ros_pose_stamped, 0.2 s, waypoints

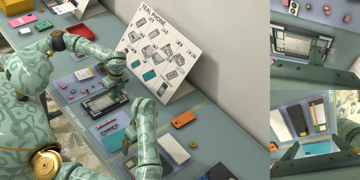R 466 -294 102, 0 1 -100, -100 1 0, 110. L 578 2 29, 0 -1 -100, 100 0 0, 0. Base. Camera -48 -757 1145, 48 48 -74, 78 -62 10
right_pose: {position: {x: 0.4662, y: -0.2944, z: 0.1016}, orientation: {x: -0.705, y: 0.709, z: 0.002, w: 0.002}}
right_gripper: {position: 0.1100}
left_pose: {position: {x: 0.5775, y: 0.0021, z: 0.0290}, orientation: {x: 0.707, y: 0.707, z: -0.002, w: 0.003}}
left_gripper: {position: 0.0000}
base: {forward: 0.0000, left: 0.0000, turn_left: 0.000}

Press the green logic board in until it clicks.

right_pose: {position: {x: 0.4677, y: -0.2943, z: 0.1007}, orientation: {x: -0.705, y: 0.709, z: 0.003, w: 0.001}}
left_pose: {position: {x: 0.5772, y: 0.0024, z: 0.0164}, orientation: {x: 0.707, y: 0.707, z: -0.004, w: 0.000}}
left_gripper: {position: 0.0001}
base: {forward: 0.0001, left: -0.0001, turn_left: 0.000}
